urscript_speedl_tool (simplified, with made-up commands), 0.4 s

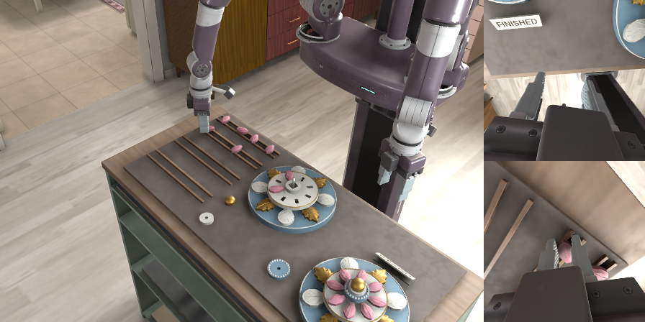R -120 929 1232, 1 100 0, -3 0 100, 22. L 358 800 819, 0 100 0, -45 0 89, 54. Base. Camera 1834, 0 66 75, 100 0 0

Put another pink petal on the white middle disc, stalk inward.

right: speedl(in_tool([-0.005, -0.008, -0.046, 0.00, -0.01, 0.02]), a=5)
right: rq_move(210)
left: speedl(in_tool([0.000, 0.000, 0.000, 0.00, 0.00, 0.00]), a=5)
left: rq_move(108)
set_base([0.000, 0.000, 0.000])
